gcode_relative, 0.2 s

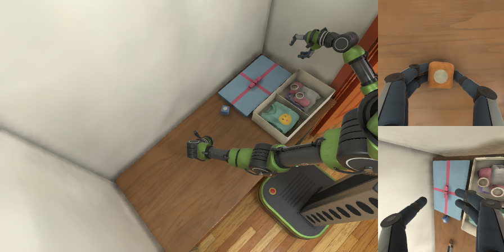R 518 -281 316, 53 0 -85, -84 -10 -53, 54, tips 0 -36 145, 12 35 146, -12 35 146. L 573 352 35, 29 -4 -96, -15 -99 0, 40, tips 0 29 145, 12 -29 146, -12 -29 147. Base. Camera 160 585 1257, 41 -19 -89, -66 -73 -15

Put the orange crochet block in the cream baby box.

T2 G91 G1 X-3.2 Y-5.0 Z16.4 A0.0 B0.0 C0.0 S26.0
